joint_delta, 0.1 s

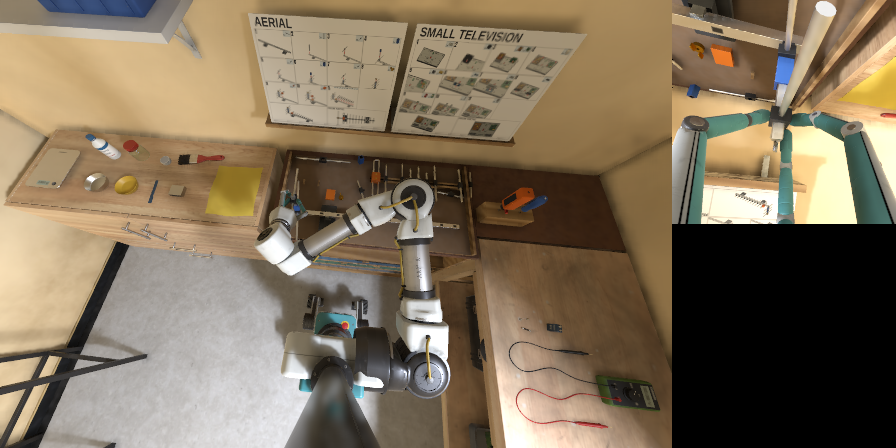R joints 116 -2 -100 124 54 -98 53, 534 210 184, 77 9 -63, 13 95 30, 20, tips 0 -24 200, 10 7 201, -9 8 200. Torso joints 235. Base. Camera 164 4 931, 36 4 -93, 10 -99 0

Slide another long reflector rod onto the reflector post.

R476495465502466505519484t500504499i496493498m503492498 B500500500
